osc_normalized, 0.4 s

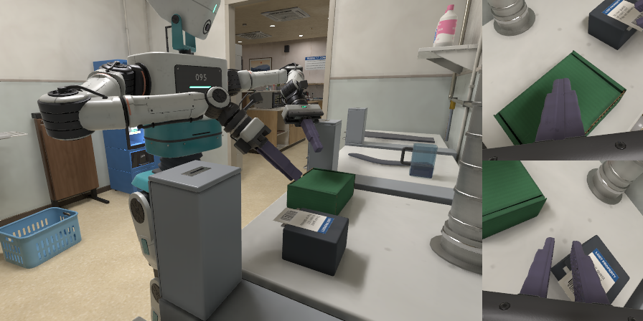R 550 -61 1000, 61 42 -67, 75 -58 32, 23. L 508 158 1025, 64 -39 -67, -51 -86 1, 0. Base. Camera 869 -620 1206, -64 73 -26, 75 66 -1

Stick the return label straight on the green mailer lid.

[-0.049, -0.176, -0.151, -0.562, -0.302, 0.172, 0.26, 0.125, 0.209, 0.042, 0.018, 0.025, -0.082, 1.00, 0.000, 0.000, 0.000]
